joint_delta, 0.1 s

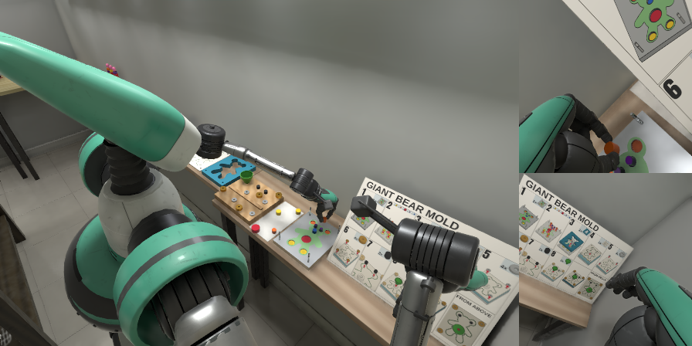R joints 2 66 46 128 78 -106 20, 338 -401 369, 0 0 -100, 100 0 0, 96, tips 15 -12 123, 21 106 124, 4 106 125, -13 107 122, -28 104 102. L joints 76 22 -92 87 40 -67 73, 551 1 76, -1 0 -100, -100 5 0, 5, tips 15 -33 124, 16 -60 126, 7 -44 65, -10 -42 58, -22 -41 53. Torso joints 348. Base. Camera -12 -479 810, 42 68 -60, 83 -55 -3

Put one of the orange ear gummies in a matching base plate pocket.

R499499499502499501501500 L472449487439464507538495t501492498i501507498m500500500r500500500l500500500 T501 B500500500
